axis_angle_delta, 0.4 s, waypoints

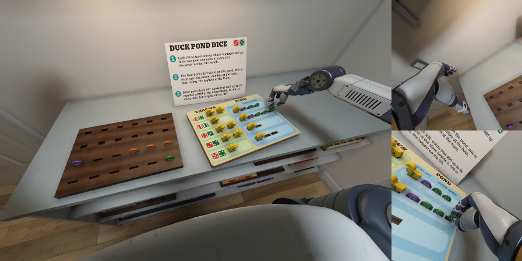R 510 -513 861, 0 0 -100, 99 11 0, 1, tips 15 37 124, 24 54 125, 5 53 125, -10 43 56, -22 42 51. L 607 380 1218, 0 0 -100, -100 0 0, 96, tips 15 12 123, 21 -106 124, 4 -106 125, -13 -107 122, -28 -104 102. Base. Head -15 51. Camera 124 -19 1286, 61 -16 -78, -25 -97 0

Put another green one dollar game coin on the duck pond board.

right position: 0.0 0.1 -0.6; rotation: -0.03 -0.01 1.00 0.8; gripper: 0.0; thumb: 0.1 1.4 -0.5; index: -0.1 -0.6 -0.2; middle: 0.0 -0.8 -0.4; ring: 0.0 0.0 0.0; little: 0.1 0.0 0.0
left position: 0.0 0.0 0.0
base: 0.0 0.0 0.0
